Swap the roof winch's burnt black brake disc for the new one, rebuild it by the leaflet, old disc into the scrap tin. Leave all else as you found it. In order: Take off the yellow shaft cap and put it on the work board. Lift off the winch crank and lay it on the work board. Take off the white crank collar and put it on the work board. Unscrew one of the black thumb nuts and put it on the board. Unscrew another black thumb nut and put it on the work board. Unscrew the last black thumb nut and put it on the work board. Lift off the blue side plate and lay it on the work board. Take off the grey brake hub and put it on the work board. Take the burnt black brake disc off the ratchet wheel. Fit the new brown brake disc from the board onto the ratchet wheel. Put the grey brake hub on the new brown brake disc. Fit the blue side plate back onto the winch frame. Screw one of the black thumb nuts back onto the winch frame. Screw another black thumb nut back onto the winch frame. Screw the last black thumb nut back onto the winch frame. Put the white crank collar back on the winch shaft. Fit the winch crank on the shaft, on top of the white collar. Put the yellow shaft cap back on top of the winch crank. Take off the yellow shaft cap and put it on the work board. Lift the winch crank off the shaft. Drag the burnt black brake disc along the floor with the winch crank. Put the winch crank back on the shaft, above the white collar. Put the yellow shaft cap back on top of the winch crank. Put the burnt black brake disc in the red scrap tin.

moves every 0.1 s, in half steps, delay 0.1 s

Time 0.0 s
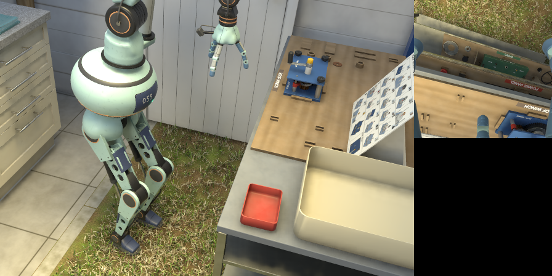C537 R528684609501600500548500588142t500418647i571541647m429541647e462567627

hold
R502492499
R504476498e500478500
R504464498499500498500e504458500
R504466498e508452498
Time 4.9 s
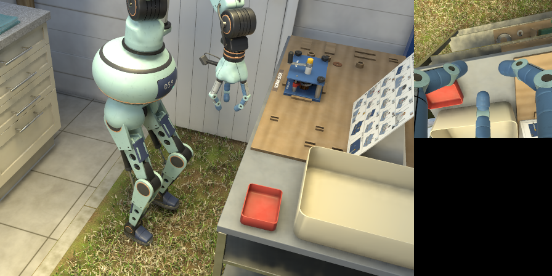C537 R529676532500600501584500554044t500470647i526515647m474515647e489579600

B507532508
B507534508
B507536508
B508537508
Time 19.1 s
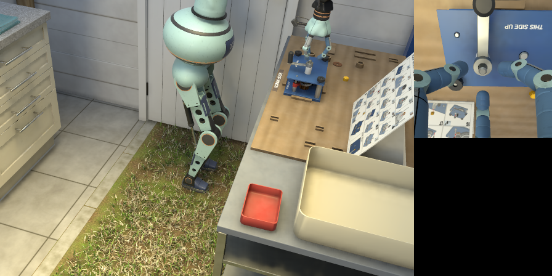C537 R615688645500600500572500570041t500471647i525514646m475514647e566582702

R500528500
R500514500
hold
hold
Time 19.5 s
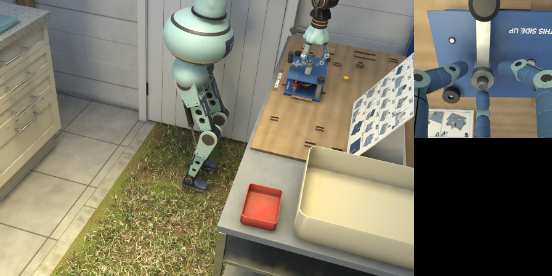C537 R615695645500600500572500570041t500471647i525514646m475514647e568585700

Rt500505500i496498500m505498500
hold
Rt500505500i496498500m505497500
Rt500505500i496498500m504497500
Rt500505500i496498500m504497500
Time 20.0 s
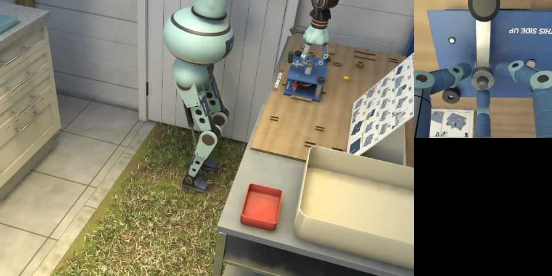C537 R615695645500600500572500570033t500476647i521513646m479512647e568585700

Rt500505500i496498500m505497500
Ri496497500m505497500
Rt500500499i496497500m500500499
Rt500505498i497498498m505497497
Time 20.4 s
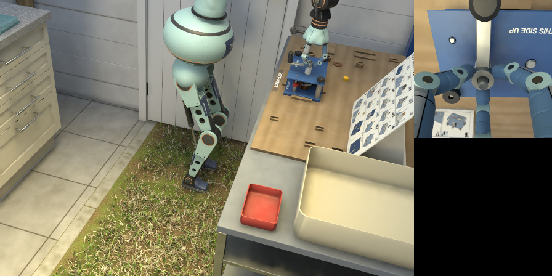C537 R615695645500600500572500570024t500479647i517510647m482510647e568585700

Rt500512494i488493493m515492492
Rt500516493i484491491m519489490
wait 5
R499498502
hold
hold
